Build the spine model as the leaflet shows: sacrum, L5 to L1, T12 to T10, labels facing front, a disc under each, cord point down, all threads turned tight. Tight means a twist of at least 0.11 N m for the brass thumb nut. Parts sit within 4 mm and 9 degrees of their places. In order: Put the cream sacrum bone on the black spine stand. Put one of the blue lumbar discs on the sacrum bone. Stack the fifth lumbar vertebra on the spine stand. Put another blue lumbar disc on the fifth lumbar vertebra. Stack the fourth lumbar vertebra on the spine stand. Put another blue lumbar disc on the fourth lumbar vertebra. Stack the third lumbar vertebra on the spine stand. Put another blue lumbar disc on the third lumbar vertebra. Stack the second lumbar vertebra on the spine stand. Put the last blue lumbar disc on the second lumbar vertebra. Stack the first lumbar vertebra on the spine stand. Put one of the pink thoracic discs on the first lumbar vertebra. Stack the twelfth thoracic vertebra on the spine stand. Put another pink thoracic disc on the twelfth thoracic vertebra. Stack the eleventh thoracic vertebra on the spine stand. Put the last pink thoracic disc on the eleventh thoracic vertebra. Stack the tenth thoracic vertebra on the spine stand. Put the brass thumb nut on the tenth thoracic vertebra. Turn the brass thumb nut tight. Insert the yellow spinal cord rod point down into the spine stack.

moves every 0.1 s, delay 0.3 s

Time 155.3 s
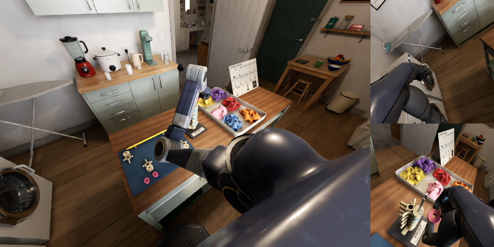C545 R518595398479596520571501571017t517525606i517569607m506545562r490542556l478541551e486601316 L360566263500600500564500423096t515512623i521394624m504394625r487393622l472396602e381563182 E460545

hold
hold
hold
hold
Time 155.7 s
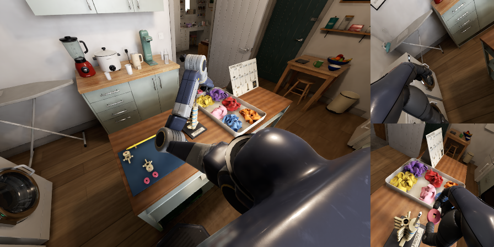C545 R520590403481596523578500563017t517525606i517569607m506545562r490542556l478541551e487594322 L360566263500600500564500423096t515512623i521394624m504394625r487393622l472396602e381563182 E460545

hold
R501502499
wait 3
R496501506
R491502513500499500500
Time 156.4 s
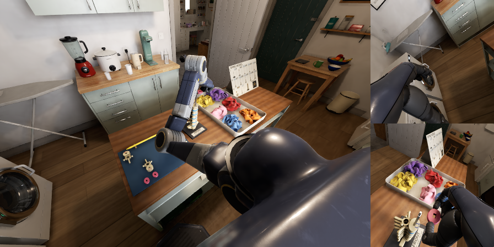C545 R520590403481596523578500563017t517525606i517569607m506545562r490542556l478541551e487594322 L360566263500600500564500423096t515512623i521394624m504394625r487393622l472396602e381563182 E460545

R491504513
R493506510
R497507505
R500507501
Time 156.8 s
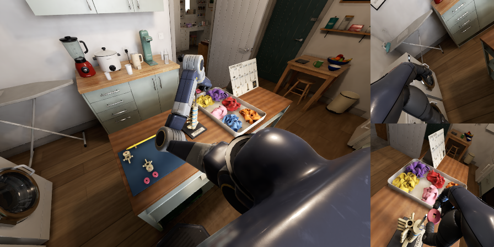C545 R518591407481596522577500564017t517525606i517569607m506545562r490542556l478541551e487594322 L360566263500600500564500423096t515512623i521394624m504394625r487393622l472396602e381563182 E460545

hold
hold
hold
R501505499
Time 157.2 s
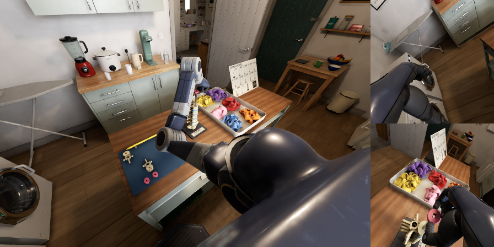C545 R516594409481596523577500564017t517525606i517569607m506545562r490542556l478541551e487594322 L360566263500600500564500423096t515512623i521394624m504394625r487393622l472396602e381563182 E460545

R501509499
R501511499
R501511499
R501514499
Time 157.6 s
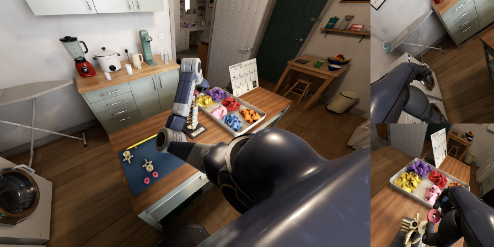C545 R516595409481596523577500564017t517525606i517569607m506545562r490542556l478541551e487595322 L360566263500600500564500423096t515512623i521394624m504394625r487393622l472396602e381563182 E460545

R501519500
R501528500e501514489
R501536499
R501534499
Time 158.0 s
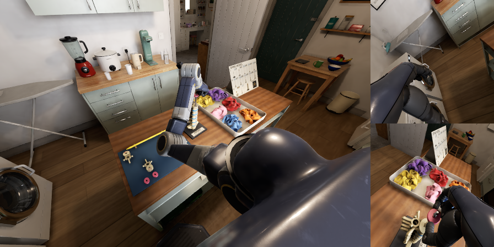C545 R516600409481596523577500564017t517525606i517569607m506545562r490542556l478541551e488598320 L360566263500600500564500423096t515512623i521394624m504394625r487393622l472396602e381563182 E460545

R501526499
R501516499
R501509499t500506498i501494499r500501500
Rt500502499i500498499
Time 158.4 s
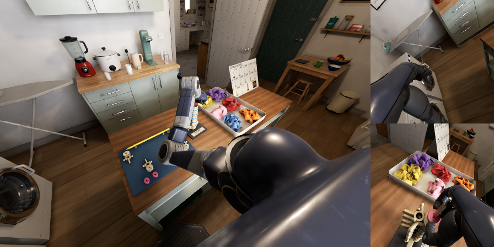C545 R516615409481596523577500564017t517525606i517569607m506545562r490542556l478541551e489606314 L360566263500600500564500423096t515512623i521394624m504394625r487393622l472396602e381563181 E460545

R501502499t500499500i500501500r500499500
Rt500497500i500502500r500499500
Rt500496501i500503500
Rt499495501i499504500
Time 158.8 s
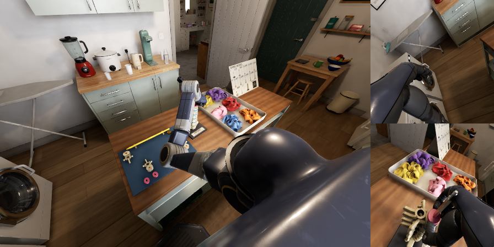C545 R516617409481596523577500564017t517525606i517569607m506545562r490542556l478541551e490607314 L360566263500600500564500423096t515512623i521394624m504394625r487393622l472396602e381563182 E460545

Rt499494500i499506500m500499505r500499504l500500503
Ri499506500m500498507l500499503
Rt499495500i500503500m500498508r500499507l501498506
Rt499499500m500500506l500499504
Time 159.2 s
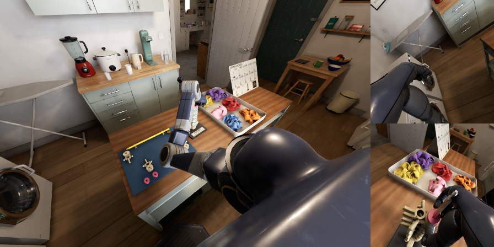C545 R516617409481596523577500564024t517520606i516573607m506545563r490541557l478541551e490607314 L360566263500600500564500423096t515512623i521394624m504394625r487393622l472396602e381563182 E460545

Ri500499500m500501505r500500504l500500503
Rt500501500r500500502l500500502
Rm500500502r500500502
hold
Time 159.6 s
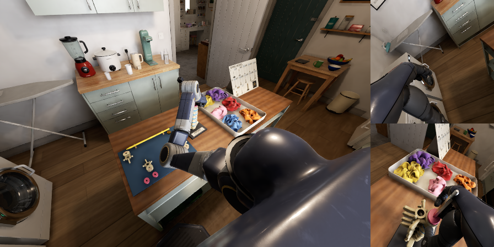C545 R516617409481596523577500564028t516517607i516577607m506543572r490540564l478539557e490607313 L360566263500600500564500423096t515512623i521394624m504394625r487393622l472396602e381563182 E460545

Rl500500501
R501499499
R503491497
R506483492500499500500t500499500i500501500
R513480480500496500500
R517483469500493500500
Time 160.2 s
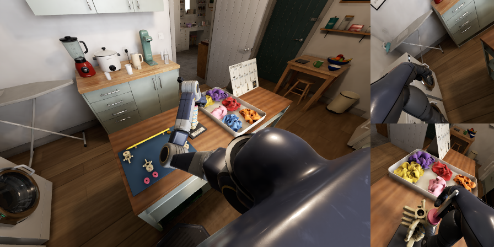C545 R516617409481596523577500564027t516518607i516576607m506544574r490540566l478539559e490607313 L360566263500600500564500423096t515512623i521394624m504394625r487393622l472396602e381563182 E460545

R511494469500488500500
R502505474500483500500
R497511478499481501500
R495512480499481501500
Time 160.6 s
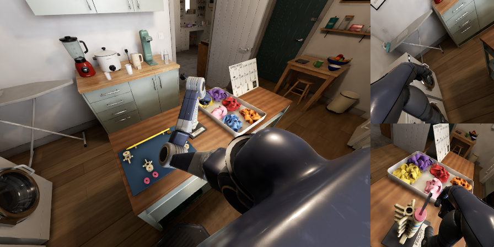C545 R521609401480596522573500568028t516517607i516577607m506544574r490540566l478539559e490608313 L360566263500600500564500423096t515512623i521394624m504394625r487393622l472396602e381563181 E460545

R495512481500481500500e504511489
R495512480500481500500
R495512480500481500500
R495512481500481500500
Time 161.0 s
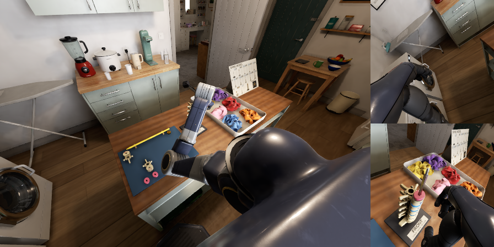C545 R520612391475595515553500585028t516517607i516577607m506544574r490540566l478539559e492614308 L359566263500600500564500423096t515512623i521394624m504394625r487393622l472396602e381563182 E460545

R495512481500481501500
R495511481500481501500
R495512482499481500500
R494512483499481500500
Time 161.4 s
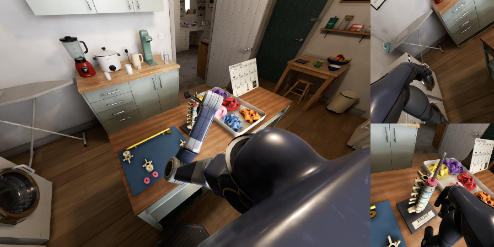C545 R517617382472596508526500597028t516517607i516577607m506544574r490540566l478539559e495619303 L359565263500600500564500423096t515512623i521394624m504394625r487393622l472396602e381563182 E460545

R493512485500482501500
R492512486500482501500
R490512487500481500500
R489512489500481500500
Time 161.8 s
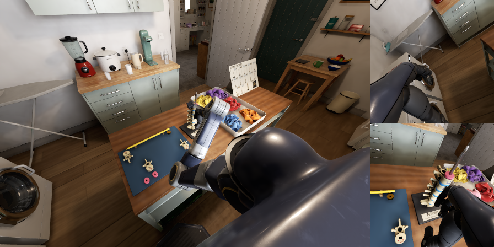C545 R513623373471596498494500600028t516517607i516577607m506544574r490540566l478539559e500623299 L359565263500600500564500423096t515512623i521394624m504394625r487393622l472396602e381563182 E460545

R488513491500481500500
R488512492500481500500e501500501
R487512494499481500500
R485512496500481501500
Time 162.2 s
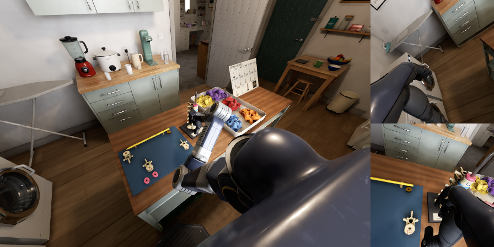C545 R509627368472596491469500595028t516517607i516577607m506544574r490540566l478539559e502625298 L359565263500600500564500423096t515512623i521394624m504394625r487393622l472396602e381563182 E460545

R485512497500482501500
R484512498500482500500
R483511500500481500500
R483511502500481500500
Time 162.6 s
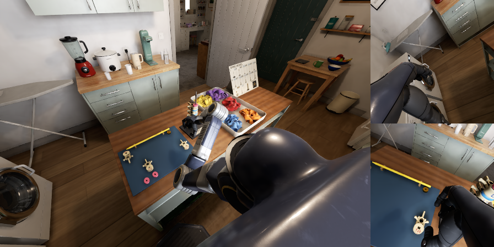C545 R503632366476596483443500582028t516517607i516577607m506544574r490540566l478539559e503625298 L359565263500600500564500423096t515512623i521394624m504394625r487393622l472396602e381563182 E460545

R482512503500481500500
R482512504500481500500
R481511505500482501500
R481511506500482501500
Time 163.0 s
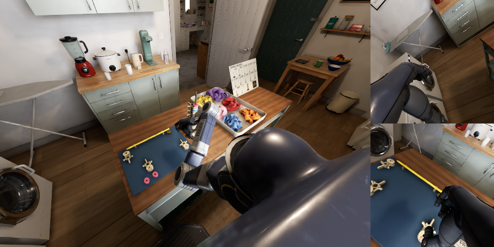C545 R496637365482596477422501563028t516517607i516577607m506544574r490540566l478539559e504624301 L359565263500600500564500423096t515512623i521394624m504394625r487393622l472396602e381563182 E460545

R480511506501481500500
R480511506501481500500
R480511506500482500500
R481511506500482500500
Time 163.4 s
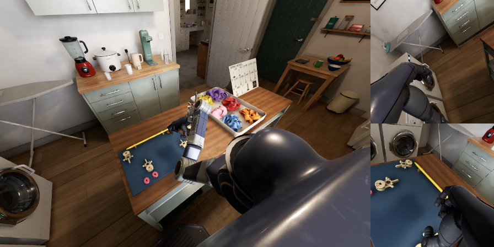C545 R487642368489595472408500538028t516517607i516577607m506544574r490540566l478539559e503621307 L359565263500600500564500423096t515512623i521394624m504394625r487393622l472396602e381563182 E460545

R480511506501482501500
R480512507501482501500
R479514506500481500500
R480516506500483500500
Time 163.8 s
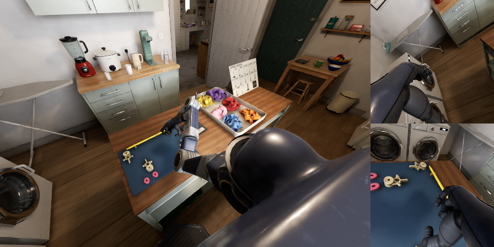C545 R479647370498595470401501510028t516517607i516577607m506544574r490540566l478539559e503617313 L360565263500600500564500423096t515512623i521394624m504394625r487393622l472396602e381563182 E460545

R486519504501488500500
R493520501501493501500
R498513499
R500505499
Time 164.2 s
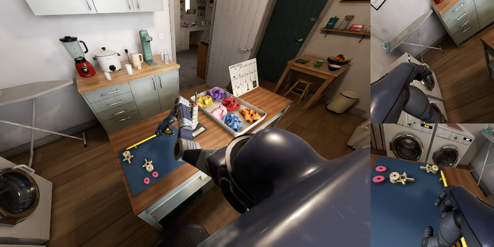C545 R470653373506595470401501483028t516517607i516577607m506544574r490540566l478539559e503609322 L360565263500600500564500423096t515512623i521394624m504394625r487393622l472396602e381563182 E460545

hold
hold
hold
hold
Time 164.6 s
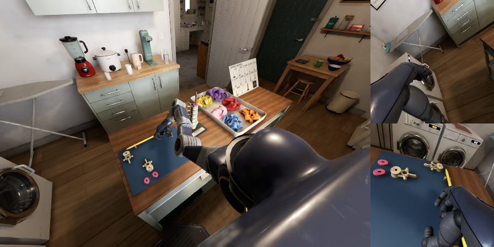C545 R468658374507596471403500477028t516517607i516577607m506544574r490540566l478539559e503607324 L360565263500600500564500423096t515512623i521394624m504394625r487393622l472396602e381563182 E460545

R501500500
hold
hold
R501500500
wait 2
B500501504
B502503517
B504506534
B506509550
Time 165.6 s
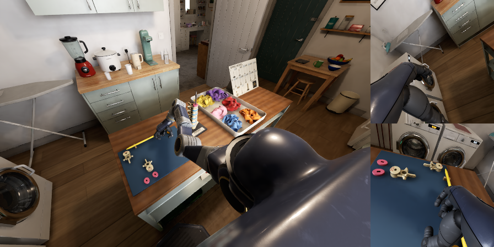C545 R468658374507596471403500477028t516517607i516577607m506544574r490540566l478539559e503607324 L360565263500600500564500423096t515512623i521394624m504394625r487393622l472396602e381563181 E460545

B507511560
B508512564
B507512563
B506511557
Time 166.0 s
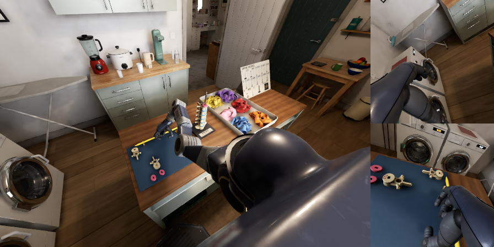C545 R468658374506596471403500477028t516517607i516577607m506544574r490540566l478539559e503607324 L359565263500600500564500423096t515512623i521394624m504394625r487393622l472396602e381563181 E460545

B505508545
B503505528
R502501500500500500500 B501502511
hold
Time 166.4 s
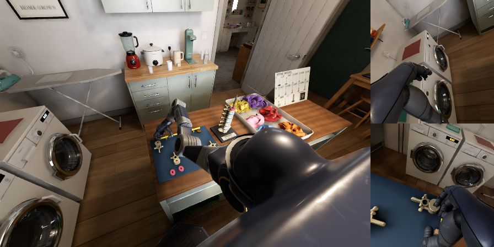C545 R468658374507596471403500477028t516517607i516577607m506544574r490540566l478539559e502607325 L360566263500600500564500423096t515512623i521394624m504394625r487393622l472396602e382563180 E460545

hold
hold
hold
hold
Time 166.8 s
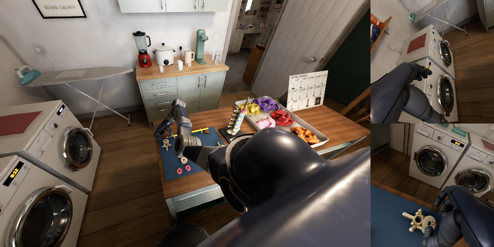C545 R468658374507596471403500477028t516517607i516577607m506544574r490540566l478539559e503607324 L360565263500600500564500423096t515512623i521394624m504394625r487393622l472396602e381563182 E460545

hold
hold
R502508501
R502516502
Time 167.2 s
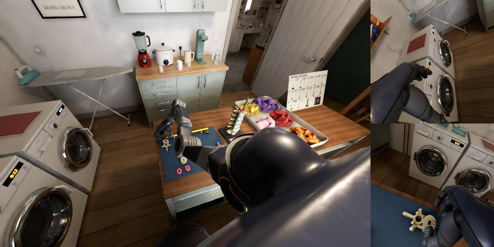C545 R468658374507596471403500477028t516517607i516577607m506544574r490540566l478539559e503607325 L360565263500600500564500423096t515512623i521394624m504394625r487393622l472396602e381563182 E460545

R502521501
R502522500
R501517499
R501511499
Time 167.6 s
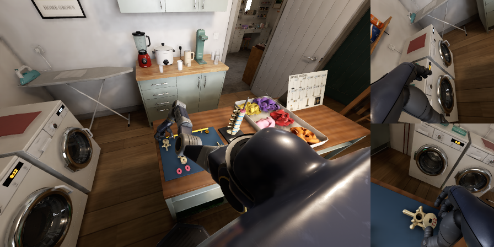C545 R468661375507595471403500477028t516517607i516577607m506544574r490540566l478539559e504606326 L360565263500600500564500423096t515512623i521394624m504394625r487393622l472396602e381563182 E460545

R501505500
hold
hold
Rt500504500i500496501
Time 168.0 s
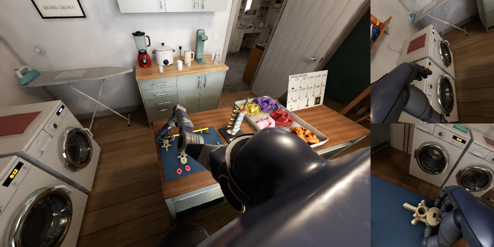C545 R468668375507595471403500477028t516517607i516577607m506543574r490540566l478539559e506606327 L360565263500600500564500423096t515512623i521394624m504394625r487393622l472396602e381563182 E460545

Rt501509500i501492501
Rt500503499i500498499m500500499
Rt501504499i501497498m500500497r500500497l501500498
Rt500506498i501494497
Ri501494498m500500497r500500497l501501497
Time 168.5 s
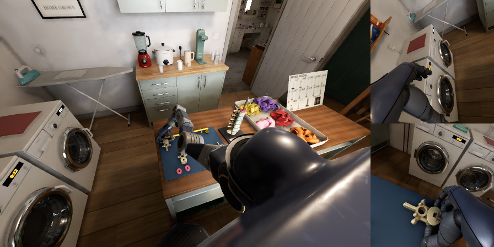C545 R468668375507596472403500477024t516520607i516573608m506543574r490540566l478539559e506606327 L360565263500600500564500423096t515512623i521394624m504394625r487393622l472396602e381563182 E460545

Rt500505499i500495499m500500497r500500497
Rm500500497r500500497l500500498
Rt500504499i500496499m500500497r500500497l500500498
R500496499t500503500i500497500m500500497r500500497l500500498
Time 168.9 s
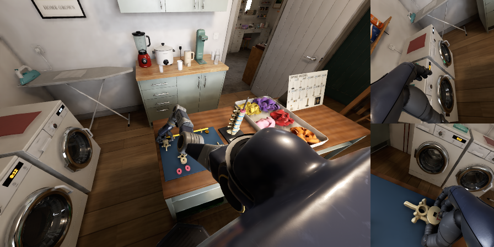C545 R468669375507596471403500477021t516522606i517572607m506544571r490540563l479540557e506606327 L360565263500600500564500423096t515512623i521394624m504394625r487393622l472396602e381563182 E460545

R501489499t500503499m500500497r500501498l500501498
R505479500500502501500m500501498
R510472500500505501500
R520471500500511500500i501496499r499501499
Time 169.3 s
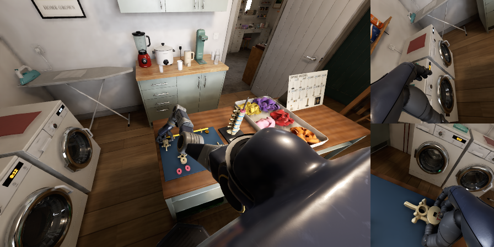C545 R468668375507596471403500477021t516522606i517572607m506544567r490540560l479540554e506606327 L360565263500600500564500423096t515512623i521394624m504394625r487393622l472396602e381563182 E460545

R529473500500516500500t501504499i501495498l500500499
R533477499499518500500t501505499m500500499r500501498
R532480500499518500500t501506499i501494498l500501498
R531482500499518499500t500507498i501493498m500500498r500501498
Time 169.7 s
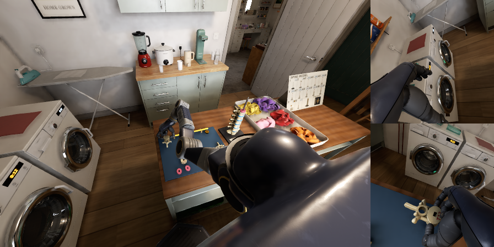C545 R474655375503596472401500489022t516522606i517572608m506545565r490541558l479541553e505612320 L360565263500600500564500423096t515512623i521394624m504394625r487393622l472396602e381563182 E460545

R530482500500518499500t500508498
R529482500500518500500
R528483500499518500500i501492498r500501500
R527483500499518500500e500502497
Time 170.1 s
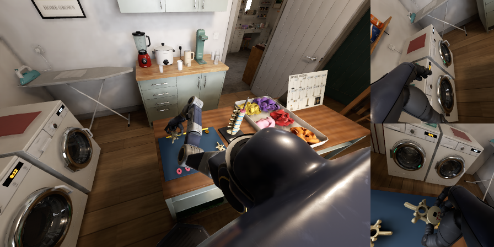C545 R486647375496596471401500513022t517522606i517572607m506545564r490542556l478542551e507616317 L360565263500600500564500423096t515512623i521394624m504394625r487393622l472396602e381563182 E460545

R527484499500518500500e499501498
R526485499500518500500
R525485499500518500500
R525484500500518500500
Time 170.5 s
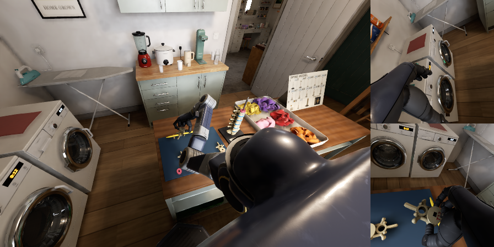C545 R498639375488596473408500540022t516522606i517572608m506545563r490543556l478542551e508618315 L359565263500600500564500423096t515512623i521394624m504394625r487393622l472396602e381563182 E460545

R525485500499518499500
R525485499499518499500
R524485499500518500500
R524485499500518500500
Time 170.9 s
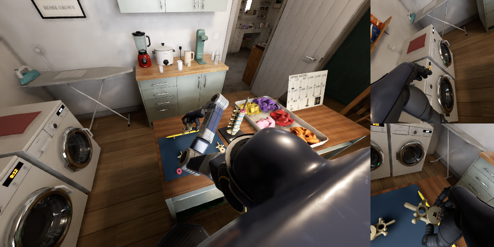C545 R510631376480596479425499566022t516522606i517572608m506545563r490543556l478542551e509619314 L359565263500600500564500423096t515512623i521394624m504394625r487393622l472396602e381563182 E460545

R524485499500518500500
R524485499500518500500
R524485500500518500500
R524485499500518500500
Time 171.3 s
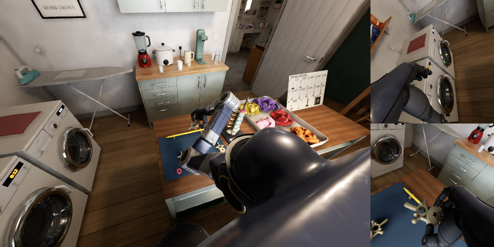C545 R519625376476596484443500582022t516522606i517572608m506545563r490543556l478542551e509619315 L359565263500600500564500423096t515512623i521394624m504394625r487393622l472396602e381563182 E460545

R524485499500518500500
R525485499500518500500e500492509
R525485499500518500500
R524485499500518500500
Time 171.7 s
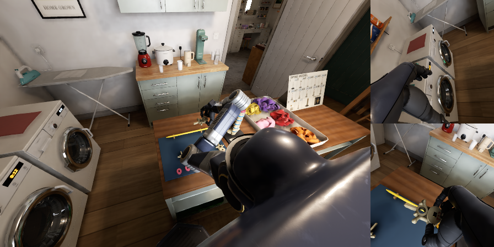C545 R530618376472596492472500596022t516522606i517572608m506545563r490543556l478542551e510617318 L359565263500600500564500423096t515512623i521394624m504394625r487393622l472396602e381563182 E460545

R525484499500518499500
R526483499500518499500
R526483499500518500500
R527483499500519500500
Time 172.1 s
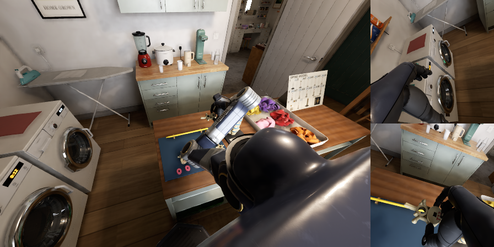C545 R540611376470595500499500600022t516522606i517572608m506545563r490543556l478542551e511613322 L359566263500600500564500423096t515512623i521394624m504394625r487393622l472396602e381563182 E460545

R527483500500519500500
R528483500500518500500
R527485500500516500500
R516491500500510500500
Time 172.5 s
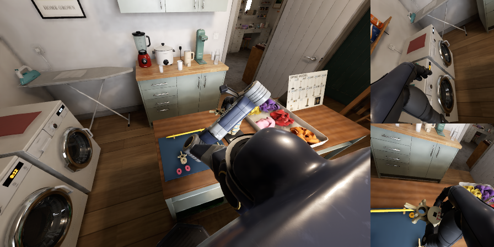C545 R550604376472596507524500597022t516522606i517572608m506545563r490543556l478542551e513610326 L359566263500600500564500423096t515512623i521394624m504394625r487393622l472396602e381563182 E460545

R506497500
hold
hold
R512495502500508500500
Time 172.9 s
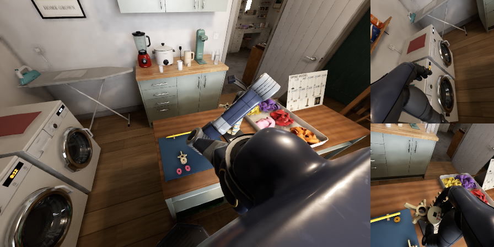C545 R561598377474595514545500589022t516522606i517572608m506545563r490543556l478542551e516606331 L359565263500600500564500423096t515512623i521394624m504394625r487393622l472396602e381563182 E460545

R524489504500516500500
R529487506500518500500
R529489508500518500500
R529491510500519499500
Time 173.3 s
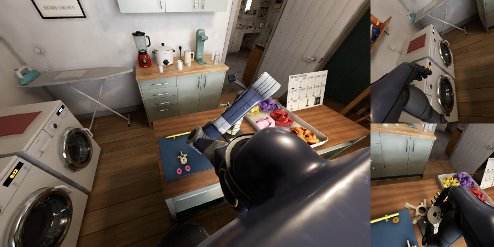C545 R564596378475596516552500585022t516522606i517572608m506545563r490543556l478542551e518604333 L359566263500600500564500423096t515512623i521394624m504394625r487393622l472396602e381563182 E460545

R528493512500519499500
R527494514500518500500
R526496515500518500500
R525498516500518500500
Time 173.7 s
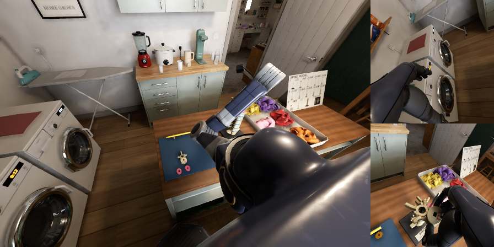C545 R575591381480596521571500570022t516522606i517572608m506545563r490543556l478542551e521600336 L359566263500600500564500423096t515512623i521394624m504394625r487393622l472396602e381563182 E460545

R523499517501517499500
R518500513501514499500
R513500509500510500500
hold
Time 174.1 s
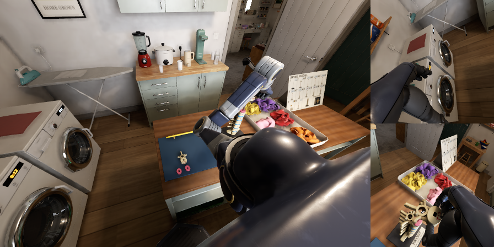C545 R587589388486596525588501548022t516522606i517572608m506545563r490543556l478542551e524596339 L359566263500600500564500423096t515512623i521394624m504394625r487393622l472396602e381563182 E460545

hold
R501501499501500499500
hold
R500501499500500500500
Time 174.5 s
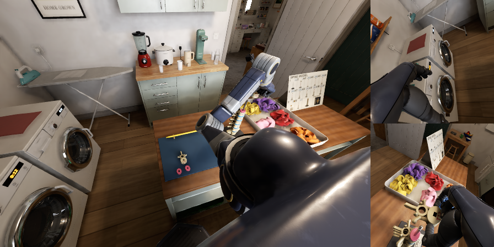C545 R593589393490596527594500534022t516522606i517572608m506545563r490543556l478542551e526594340 L359566263500600500564500423096t515512623i521394624m504394625r487393622l472396602e381563182 E460545

R499500499
R492501500503500501500
R486502502505500502500
R485504502505500502500
